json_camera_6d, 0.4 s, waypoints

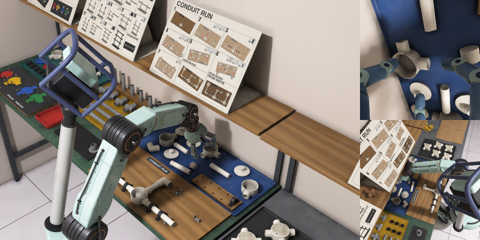R 94 113 1939, 29 58 76, -95 25 17, 74, tips 0 -45 147, 39 23 147, -39 23 146. Base. Camera 1294, 0 -81 -58
{"arm": {"position": [0.094, 0.113, 1.939], "rotation": [0.090, 0.775, -0.625, -0.953, 0.248, 0.171], "gripper": 0.074, "thumb": [0.000, -0.045, 0.147], "index": [0.039, 0.023, 0.147], "middle": [-0.039, 0.023, 0.146]}, "base": [0.000, 0.000, 0.000]}

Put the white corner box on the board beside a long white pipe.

{"arm": {"position": [0.130, 0.092, 1.970], "rotation": [0.436, 0.646, -0.627, -0.834, 0.552, -0.011], "gripper": 0.074, "thumb": [0.000, -0.045, 0.147], "index": [0.039, 0.022, 0.147], "middle": [-0.039, 0.023, 0.146]}, "base": [0.000, 0.000, 0.000]}
